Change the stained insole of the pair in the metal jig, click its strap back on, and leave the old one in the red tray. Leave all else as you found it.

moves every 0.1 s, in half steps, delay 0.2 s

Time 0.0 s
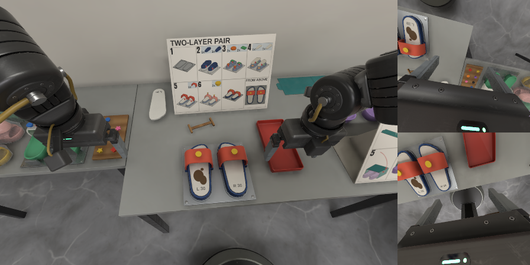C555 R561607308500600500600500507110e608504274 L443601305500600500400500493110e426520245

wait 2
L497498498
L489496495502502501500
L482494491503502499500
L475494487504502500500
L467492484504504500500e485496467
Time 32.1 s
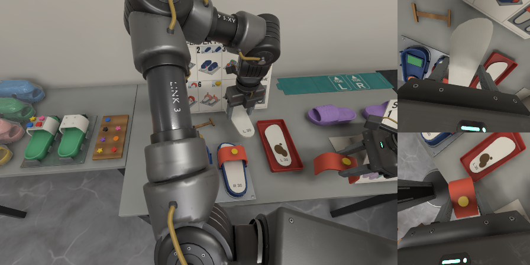C555 R601621308467594510528500596051e684553291 L540630360500600500597500523067e485536341

L552496496502550498500e549488498
L544496496500544498500
L529498498500532500500
L516498499500518500500
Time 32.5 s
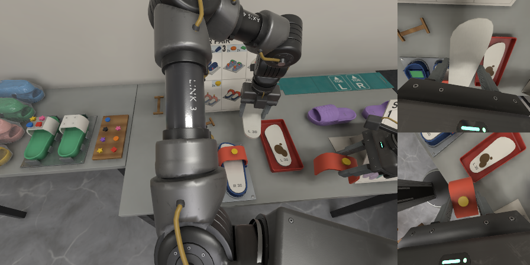C555 R601621308467594510528500596051e684553291 L552630359500600500599500484067e496534341

L508500500500508500500
hold
hold
hold
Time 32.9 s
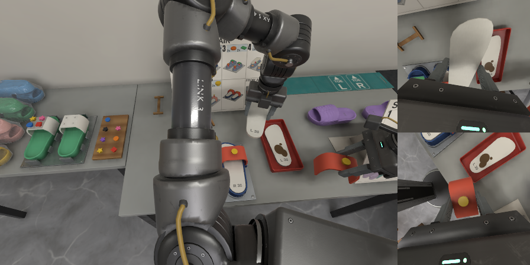C555 R601620308467594510528500596051e684553291 L555630359500600500596500471067e501533341

B498500504
B491500516
B481499533
L495496495 B472499550
R491496494 L491494494 B466498561
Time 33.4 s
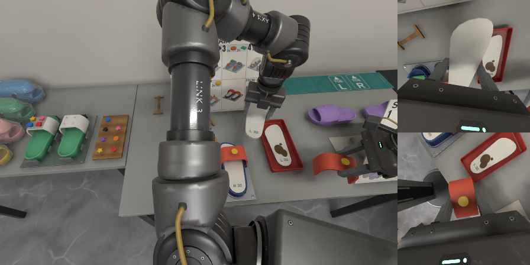C555 R600621308467594509526500596051e683553291 L553630358500600500596500473067e498533339

B463498567
B462497569
B465498563
B469498553
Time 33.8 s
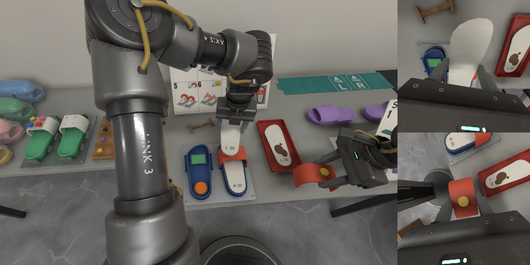C555 R581621299466594503510500600051e666553298 L526629340500600500600500490067e476533313

B477499539
B486499524
L504502505
R506502506
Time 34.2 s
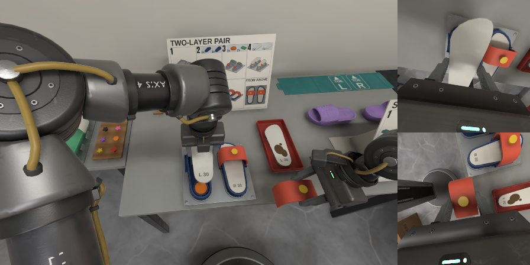C555 R565620288466594498493499600051e649553302 L504629320500600500600500507067e459533285

hold
L501500498500502500500
R498498496 L499498497
hold
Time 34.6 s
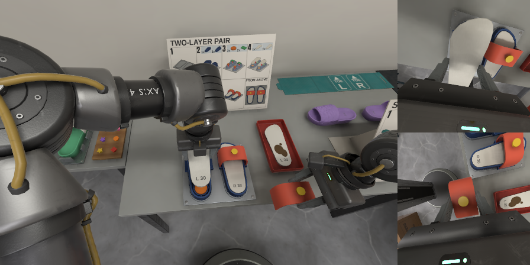C555 R565621288466594497492500600051e648553301 L503630319500600500600500508067e459533282

hold
hold
hold
hold
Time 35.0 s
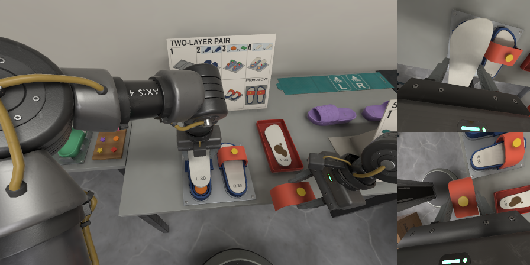C555 R564621287466594497492500600051e648553301 L503629319500600500600500507067e459533283

L499522497
L501546498
L500562500500498500500
L500566500
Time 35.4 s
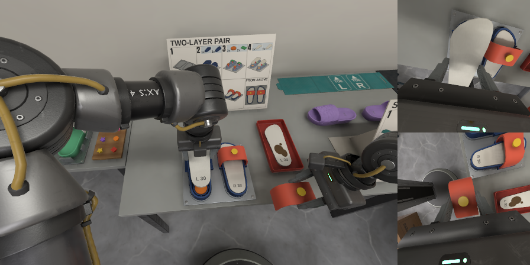C555 R564620287466594497492500600051e648553301 L503631318500600500600500507067e459534283

L499560497
L499546497
L500530500
L500518500
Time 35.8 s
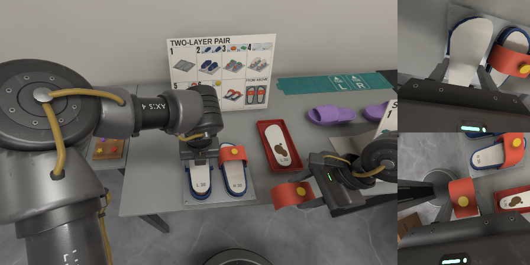C555 R564621287466594497492500600051e648553301 L503645318500600500600500508067e459544288

L500508500
hold
hold
L500502500
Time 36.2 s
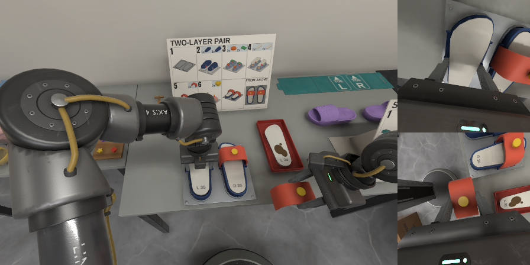C555 R564621287466594497492500600051e648553301 L503649318500600500600500508067e459547289

L500504500
L500506500
L500508500
L500512500
L500512500
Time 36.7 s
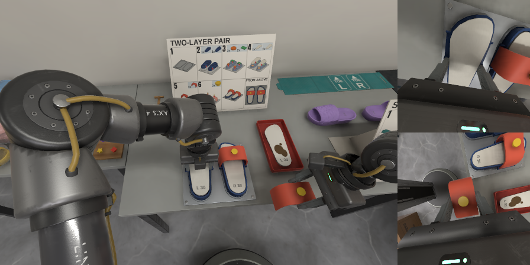C555 R564621287466594497492500600051e648553301 L503650318500600500600500508067e459548290

L500508500
hold
hold
L500502500500500500510
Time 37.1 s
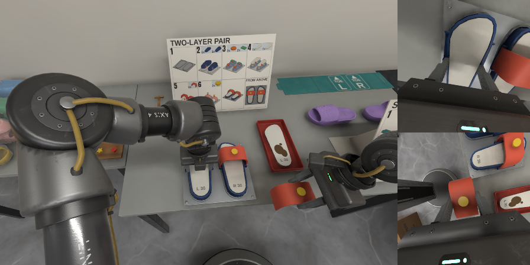C555 R564620287466594497492500600051e648553301 L503652318500600500600500508067e459549290

L500502500500500500508
hold
hold
R486500508 L498492499
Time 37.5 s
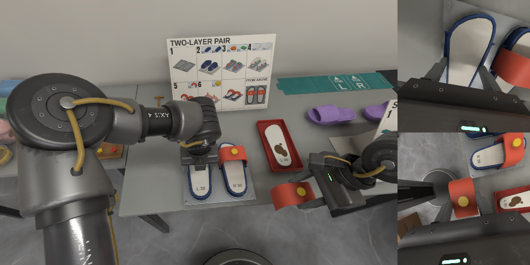C555 R564621287466594497492500600051e648553301 L503652319500600500600500508076e459549290

R463500521 L498476499
R439500537 L500454500
R421502547 L498434499
R410502552 L488422497
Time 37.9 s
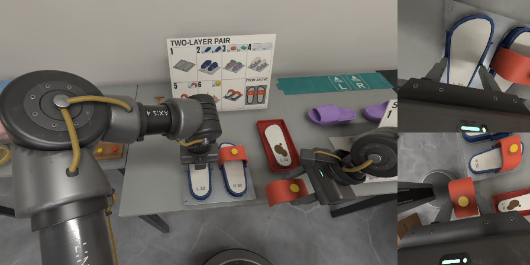C555 R559621291466594497492500600051e645553303 L503649318500600500600500508075e459548290

R407502553 L468416491
R407500553 L443426485
R407500553503500502500 L420452480
R406500554e409492494 L405474475
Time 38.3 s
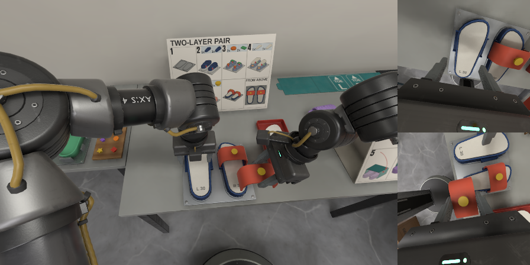C555 R540621302466594497491501600051e627555306 L498632317500600501600500508075e455538283

R405502556 L400486475e416512449
R405502556 L398490474
R406504554 L400494475
R414518550 L406494476
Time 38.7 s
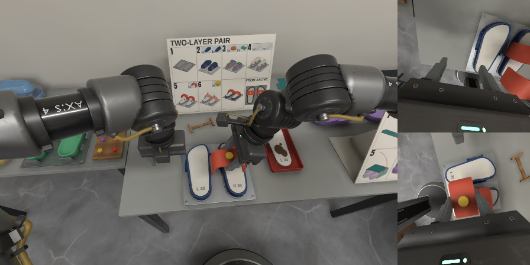C555 R520622314466594497491500600051e607554305 L478626312500600500600500508075e438535272

R427542544 L417494478
R449562532 L437494484
R475570517 L457496489
R494560506 L478498493
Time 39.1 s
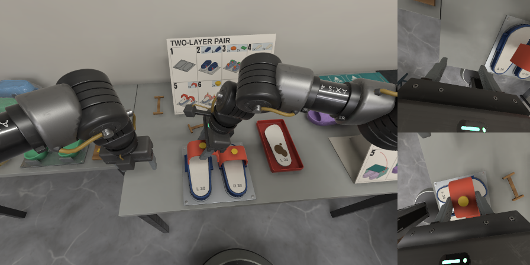C555 R503628324466594497491500600051e586557301 L458625307500600500600500508075e424538261

R502540501
R500522500 L500498500
hold
R500502500
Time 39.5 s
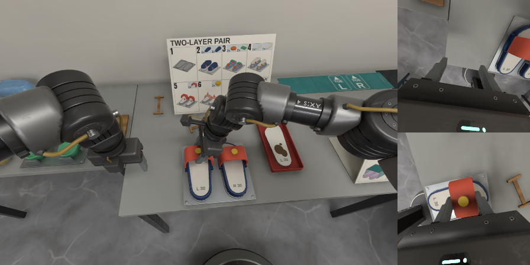C555 R501639325465594498492499600051e581565301 L454625306500600500600500508075e421539257

hold
hold
hold
hold
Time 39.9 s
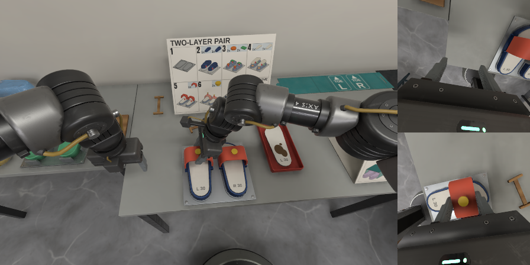C555 R501640325465594498491499600051e581566301 L454625306500600500600500508075e421539257

R501498498
hold
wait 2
R501504503
R501510503503500499500
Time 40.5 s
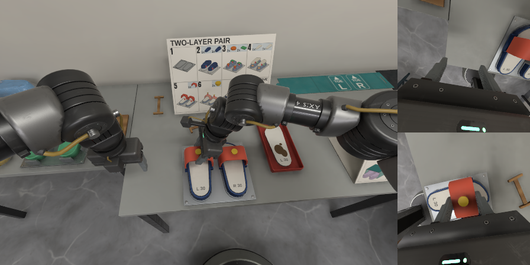C555 R501639325465594498492499600051e581566301 L454625306500600500600500508075e421539257

R499514502
R500516500
R500518500
R501518498
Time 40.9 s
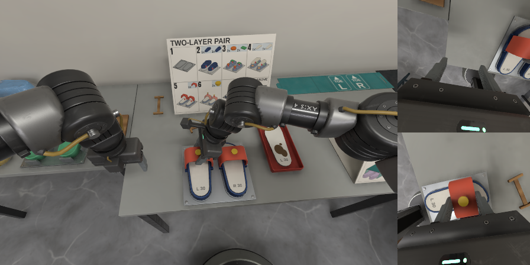C555 R501642326466594499491498600051e581567301 L454625306500600500600500508075e421539257

R500518500
R502518501
R502524501
R502528501
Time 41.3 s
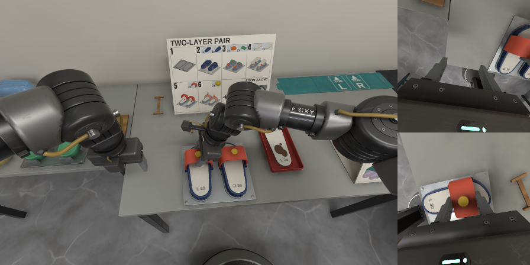C555 R501644326465594499491498600051e581569301 L454625306500600500600500508075e421539257

R500528500
R500526500
R500516500
R500506500
R500498500e495490497
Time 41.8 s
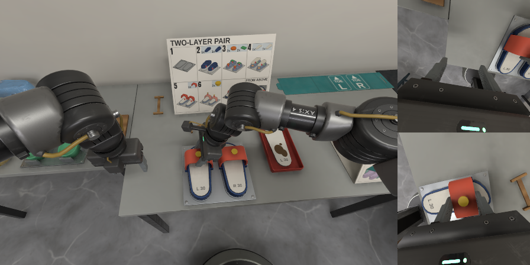C555 R501645326465594499492498600051e581570301 L454624306500600500600500508075e421539257

R500492500e499484497
R501492498 Le503492499
hold
hold
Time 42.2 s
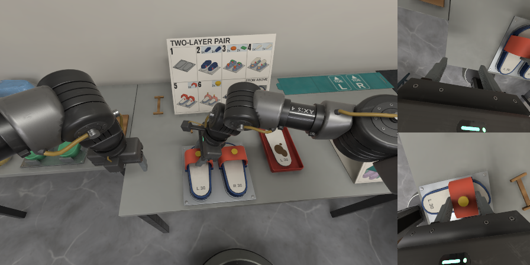C555 R501644326466594499491498600051e581568301 L454625306500600500600500508075e421539257

hold
hold
hold
hold
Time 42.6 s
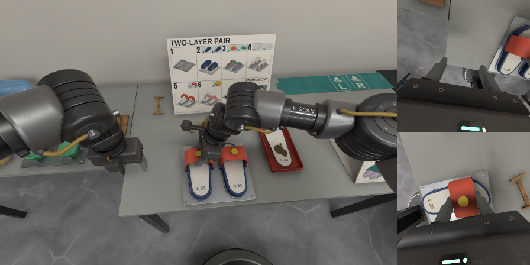C555 R501644326466594499492498600051e581568301 L454625306500600500600500508075e421538257

R500502500
R500506500500502500529
hold
hold
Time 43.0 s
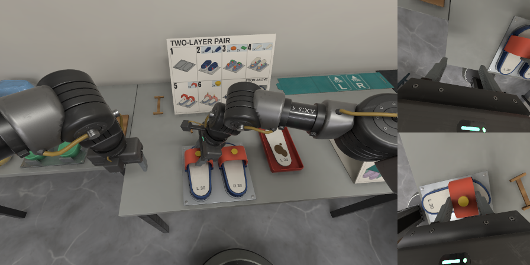C555 R501644326466594499492498600051e581568301 L454625306500600500600500508075e421538257

hold
hold
hold
R500496500
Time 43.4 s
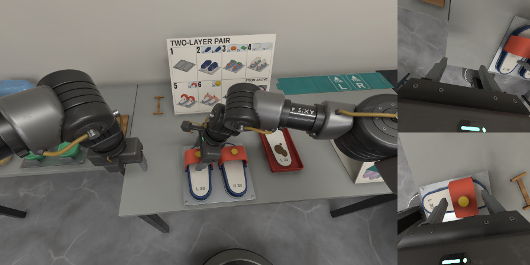C555 R501644326466594500492498600080e581568301 L454625306500600500600500508075e421538257

R500476500
R503450499
R510428495
R519418488
R537424479
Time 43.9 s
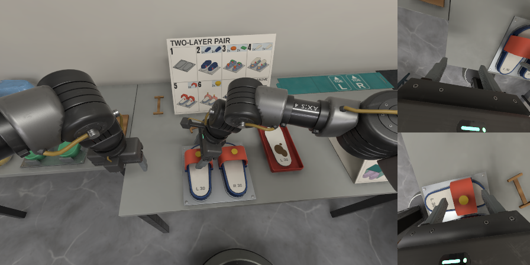C555 R501639326466594500492498600080e582565301 L454625306500600500600500508075e421538257

R556438471
R561454470
R555466473
R540480478
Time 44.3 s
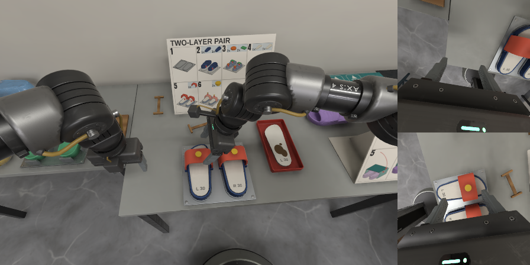C555 R509623321466594500493497600080e592555302 L454625306500600500600500508075e421538257

R523490486
R511496493498498499500
hold
hold
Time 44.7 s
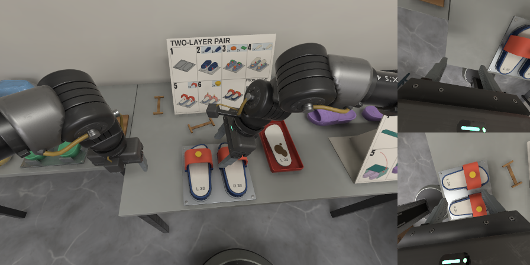C555 R518618317465594500492497600080e602552304 L454625306500600500600500508075e421538257

R500500500
hold
hold
hold
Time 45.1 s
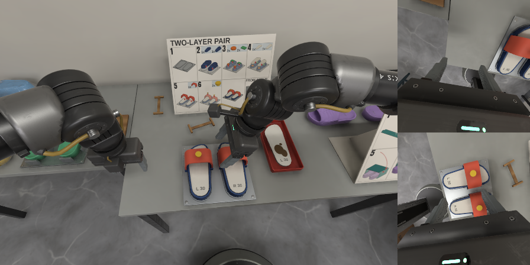C555 R518618317466594499492498600080e602552304 L454625306500600500600500508075e421538257

hold
hold
hold
hold
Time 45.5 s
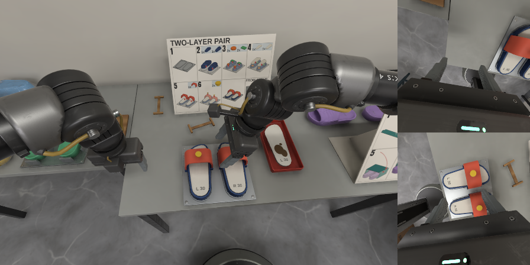C555 R518618317466594499492498600080e602552304 L454625306500600500600500508075e421538257

hold
hold
hold
hold
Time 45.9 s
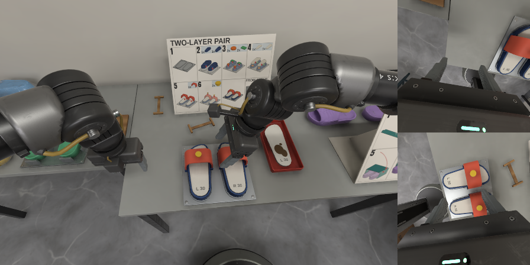C555 R518618317466594499492498600080e602552304 L454625306500600500600500508075e421538257

done
